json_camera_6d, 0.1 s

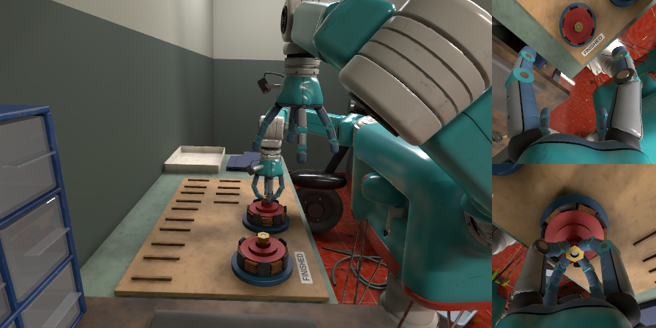R 67 100 884, -3 95 30, -5 -30 95, 20, tips 0 -17 122, 18 0 122, 0 17 122, -15 0 122. L 93 -33 541, -2 95 31, 3 -31 95, 126, tips 0 73 123, 73 0 123, 0 -73 123, -73 0 123. Base. Camera 1223, 2 -95 -31
{"right": {"position": [0.067, 0.100, 0.884], "rotation": [-0.998, -0.014, -0.061, -0.054, -0.302, 0.952], "gripper": 0.020, "thumb": [0.000, -0.017, 0.122], "index": [0.018, 0.000, 0.122], "middle": [0.000, 0.017, 0.122], "ring": [-0.015, 0.000, 0.122]}, "left": {"position": [0.093, -0.033, 0.541], "rotation": [-0.999, -0.029, 0.018, 0.026, -0.305, 0.952], "gripper": 0.126, "thumb": [0.000, 0.073, 0.123], "index": [0.073, 0.000, 0.123], "middle": [0.000, -0.073, 0.123], "ring": [-0.073, 0.000, 0.123]}, "base": [0.000, 0.000, 0.000]}

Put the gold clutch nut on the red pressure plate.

{"right": {"position": [0.068, 0.100, 0.885], "rotation": [-0.997, -0.008, -0.077, -0.071, -0.302, 0.951], "gripper": 0.007, "thumb": [0.000, -0.016, 0.122], "index": [0.017, 0.000, 0.122], "middle": [0.000, 0.016, 0.122], "ring": [-0.014, 0.000, 0.122]}, "left": {"position": [0.093, -0.033, 0.541], "rotation": [-0.999, -0.030, 0.017, 0.026, -0.305, 0.952], "gripper": 0.126, "thumb": [0.000, 0.073, 0.123], "index": [0.073, 0.000, 0.123], "middle": [0.000, -0.073, 0.123], "ring": [-0.073, 0.000, 0.123]}, "base": [0.000, 0.000, 0.000]}
